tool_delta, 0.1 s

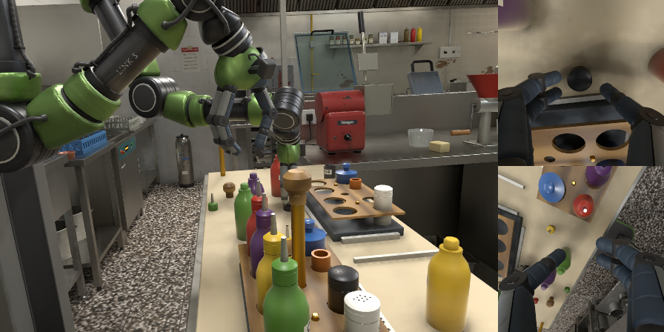R -10 95 573, 0 100 0, -82 0 -57, 38, tips 0 -28 145, 12 27 147, -12 26 146. L 90 284 863, 0 100 0, 13 0 99, 48, tips 0 33 145, 12 -32 146, -12 -32 147. Base. Camera 1238, -1 23 97, 100 5 0

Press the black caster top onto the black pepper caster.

R500500500t500500500i500500500m500500501 L500500505500500500493t500491499i500507499m500506499 B500500500
